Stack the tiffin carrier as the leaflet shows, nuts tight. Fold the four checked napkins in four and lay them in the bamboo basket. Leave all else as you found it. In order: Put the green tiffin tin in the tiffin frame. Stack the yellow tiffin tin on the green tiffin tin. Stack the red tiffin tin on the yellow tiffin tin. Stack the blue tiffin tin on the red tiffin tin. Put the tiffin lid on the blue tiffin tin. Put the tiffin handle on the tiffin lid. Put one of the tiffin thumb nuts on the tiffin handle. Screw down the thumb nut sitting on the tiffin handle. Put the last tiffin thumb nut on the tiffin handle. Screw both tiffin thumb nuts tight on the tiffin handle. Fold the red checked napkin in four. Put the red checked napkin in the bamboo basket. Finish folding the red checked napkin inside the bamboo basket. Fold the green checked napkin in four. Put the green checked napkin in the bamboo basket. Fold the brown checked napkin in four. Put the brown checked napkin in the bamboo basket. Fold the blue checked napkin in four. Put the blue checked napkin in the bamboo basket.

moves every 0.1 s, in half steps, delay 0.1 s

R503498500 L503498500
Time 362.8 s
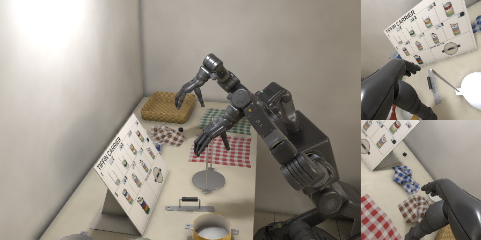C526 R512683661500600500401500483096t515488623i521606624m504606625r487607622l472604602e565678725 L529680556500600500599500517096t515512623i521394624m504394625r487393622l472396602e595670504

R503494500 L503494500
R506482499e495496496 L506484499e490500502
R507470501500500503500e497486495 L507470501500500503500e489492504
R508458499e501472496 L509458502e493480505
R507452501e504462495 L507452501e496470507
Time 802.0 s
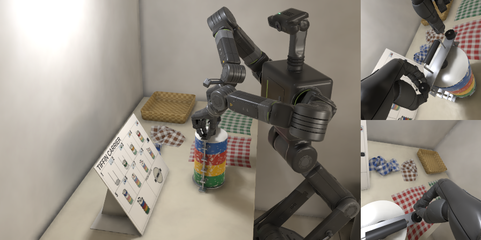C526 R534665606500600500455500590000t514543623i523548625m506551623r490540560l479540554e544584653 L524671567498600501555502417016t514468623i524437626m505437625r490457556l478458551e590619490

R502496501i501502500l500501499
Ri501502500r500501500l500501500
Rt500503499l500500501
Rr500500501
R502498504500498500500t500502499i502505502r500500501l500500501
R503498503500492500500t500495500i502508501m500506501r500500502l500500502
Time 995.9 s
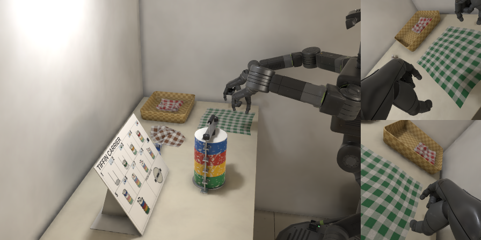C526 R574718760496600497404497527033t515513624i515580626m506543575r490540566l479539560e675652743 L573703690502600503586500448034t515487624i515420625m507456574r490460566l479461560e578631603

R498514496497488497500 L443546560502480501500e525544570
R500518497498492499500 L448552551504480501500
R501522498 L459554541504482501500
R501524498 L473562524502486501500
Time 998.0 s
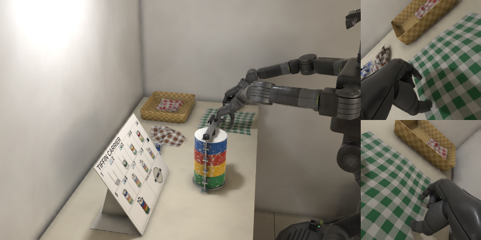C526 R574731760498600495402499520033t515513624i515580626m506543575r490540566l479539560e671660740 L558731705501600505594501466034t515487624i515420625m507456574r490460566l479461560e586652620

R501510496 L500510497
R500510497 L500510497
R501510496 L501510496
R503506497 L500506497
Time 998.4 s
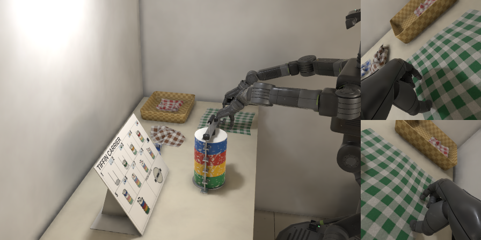C526 R574734759498600495402499520033t515513624i515580626m506543575r490540566l479539560e671661740 L558733705501600505594501466034t515487624i515420625m507456574r490460566l479461560e587653620

R501502498 L500504497
L501502498
hold
hold
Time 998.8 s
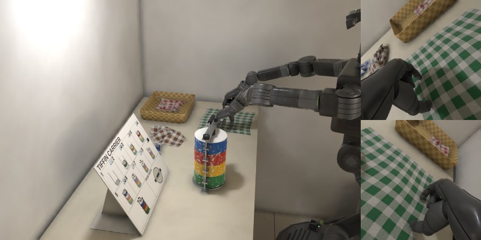C526 R574734759498600495402499520034t515513624i515580626m506543575r490540566l479539560e670662739 L558734705501600505594501467034t515487624i515420625m507456574r490460566l479461560e587654621

Rt500506500i500495499 Lt500495500i500506500
Rt500511500i500489500 Lt500489500i500511500
Rt500505500i500496500m500500499 Lt500497500i500504500
Rt501509499i501493499m500500497r500500498l500500498 Lt501492499i501507499m500500498r500500498l500500498
Rt501511498i501491498r500500497l501500497 Lt501489498i501510498m500500497r500500497
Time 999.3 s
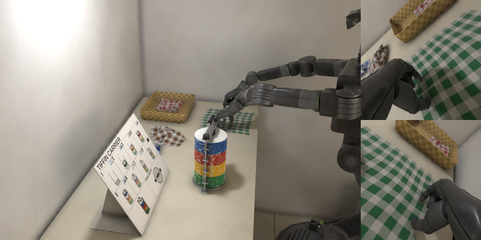C526 R574734760498600495402499520024t515519624i515573626m506543574r490540566l479539560e670662739 L558734705501600505594501467024t515481624i515427626m507456574r490460566l479461560e587654621

Rm500500497 Li501510498m500500497l501500497
Rt500508499i500494499m500500497r500500497l501501497 Li501507499m500500497r500500497
Rt500505500i500495500m500500497r500500497 Lt500495499i500505499m500500497r500500497l501499497
Rt500504500m500500497l500500498 L501500496t500496500m500500497
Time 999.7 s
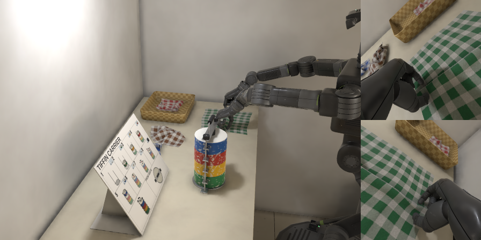C526 R574734760498600495402499520009t516530622i516564624m506543570r490540562l479540556e670662739 L558734705501600505594501466009t516471623i516437624m507456570r490460563l479461557e587654621

Rt500504500i500496500m500500497r500500497l500500498 Li500503500m500500497r500500497l500500498
Rm500500497l500500498 Lt500499501i500500501m500500497r500500497l500500498
Rt500501500i500499500m500500497r500501498l500501498 Lt500501501m500500497l500500498
Rt500499501i500501501m500501499 Lm500499499r500499499l500499499
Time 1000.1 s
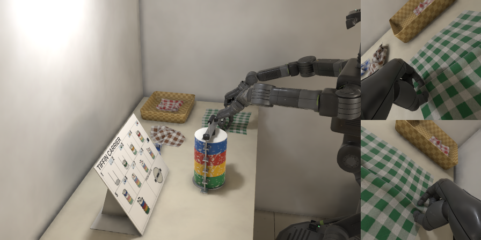C526 R574734760498600495402499520003t516533623i516560624m507543566r490540559l479540553e670662739 L558734705501600505594501466005t516468623i516440624m507456566r490460559l479460554e587654621

Rt500498501i500502501m500501501r499501500l500501500 Lt499502501i499498501m500500501r500499501l500500501
Rt499494501i499506501m500500502r500500501l500500502 Lm500500503r500499502l500500502
Rt499486502i499514501m500500504r500498503l500500503 Lm500501504r500500503l500501503
Rt499481502i499518501r500499506l500499502 Lm499500504r500500503
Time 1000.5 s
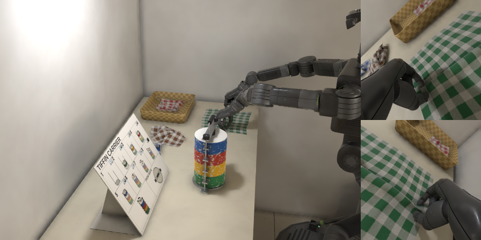C526 R574734760498600495402499520010t515530623i516566625m507543567r490541560l478541554e670662739 L558734705501600505594501466006t515469624i515439625m507456568r490459561l478460555e587654621

Rt500482501i500516500l501498504 Ll500500502
Rt500484500i500509500m500500506 Lm500500502r500500502
Rt500487499i500503500r500500502l500499504 Lm500500502l501500502
Rr500500502l500500502
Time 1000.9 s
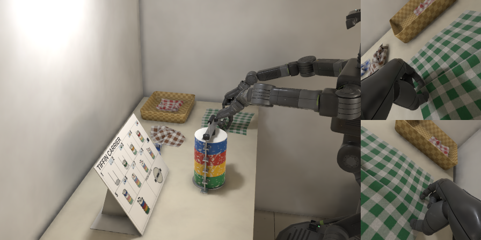C526 R574734760498600495402499520035t515512624i515581625m507543573r490540565l479539558e670662739 L558734705501600505594501466006t515469624i515438625m506457571r491459563l478460557e587654621

Rt500494500 Lr500500501
Lm500500501
Rt500501500i500499500
Rt500508500i500495499m500500499r500500499l500500499
Rt501513500i501490499m500500497r500500497l501500497
